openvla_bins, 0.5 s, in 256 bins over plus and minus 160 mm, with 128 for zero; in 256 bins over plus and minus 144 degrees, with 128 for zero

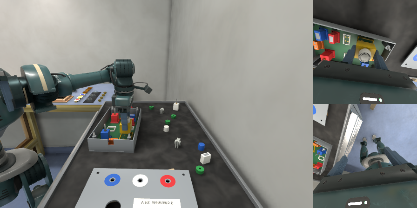R -391 19 344, -3 93 37, -71 24 -66, 110. L -116 74 621, -3 93 37, 1 37 -93, 50. Base. Camera 1457, 3 -93 -37

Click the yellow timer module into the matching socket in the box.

128 128 128 128 128 128 255 128 137 133 128 128 128 88 128 128 128
